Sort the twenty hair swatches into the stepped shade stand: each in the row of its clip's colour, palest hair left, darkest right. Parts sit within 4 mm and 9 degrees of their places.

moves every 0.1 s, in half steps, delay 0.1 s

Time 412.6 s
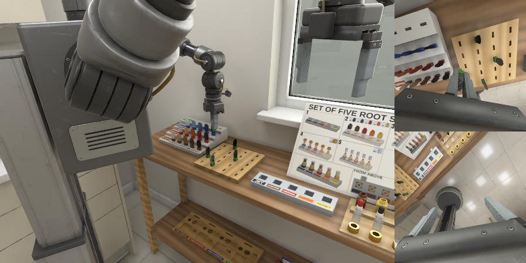C524 R558532360500600500539500408110e530455304 L512613510500600499534499406011e467519539

L453492600502550501500
L454490601502552501500
L455490604503552499500e432482525
L458492604500552500500e436482523
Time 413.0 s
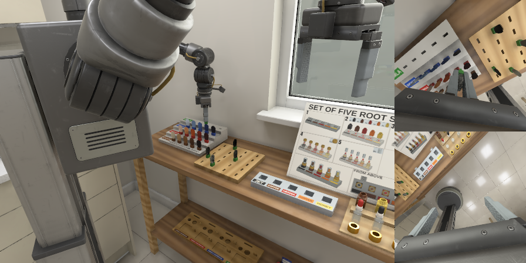C524 R558532360500600500539500408110e530455304 L503611530500600500500500400011e452516547

L460492603500552500500e447482516
L462492604500552500500
L462492604500552500500
L466496597500552500500
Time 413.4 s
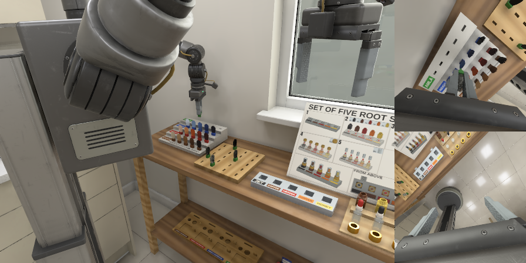C524 R558532360500600500539500408110e530455304 L495610551500600499466499406011e441513550

L469500589503550499500
L476504575503540499500
L481506559503528499500
L487508539500514500500e500510500
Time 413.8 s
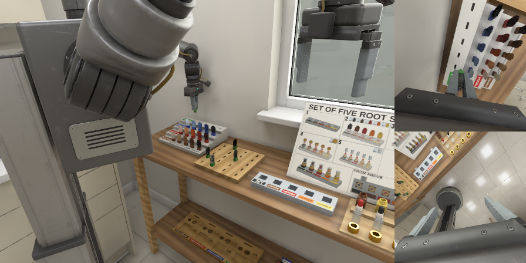C524 R558532360500600500539500408110e530455304 L489610568500600500439500421011e437513551

L492508523e496514502
L496506510e496514502
hold
hold
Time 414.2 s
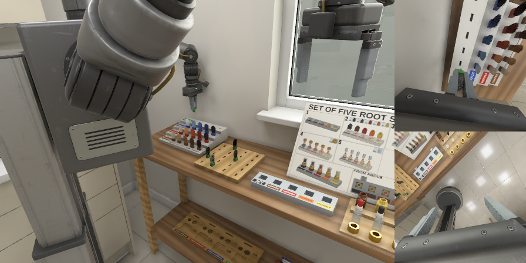C524 R558532360500600500539500408110e530455304 L488611572500600500436500423011e436515551

hold
hold
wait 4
L501530498
L501558498
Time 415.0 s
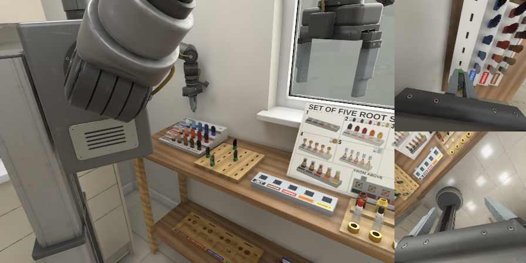C524 R558532360500600500539500408110e530455304 L488611572500600500436500423011e436515551

L501570498
L502560501
L500546500
L498532499
